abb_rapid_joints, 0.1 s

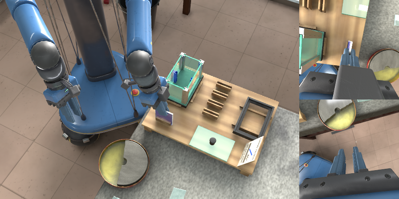R joints -10 1 98 0 -77 150, 517 -140 181, 37 6 -93, 60 -77 19, 22. L joints -17 16 69 -18 -75 64, 563 142 124, 25 24 -94, 69 -72 0, 3. Torso joints 826. Base. Camera 1075 -43 1091, -50 14 -85, 31 95 -3
T_ROB_R: MoveAbsJ [-9.8,0.6,98.0,0.0,-76.5,150.0], vmax, fine, tool0;
T_ROB_R: g_MoveTo 21.9;
T_ROB_L: MoveAbsJ [-16.7,15.6,69.1,-18.3,-75.0,63.9], vmax, fine, tool0;
T_ROB_L: g_MoveTo 2.7;
Set_torso [825.7];
Set_base [0.0,0.0,0.0];

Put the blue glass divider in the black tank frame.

T_ROB_L: MoveAbsJ [-16.7,15.4,70.3,-18.2,-75.8,63.6], vmax, fine, tool0;
T_ROB_L: g_MoveTo 0.0;
Set_base [0.1,0.0,0.0];
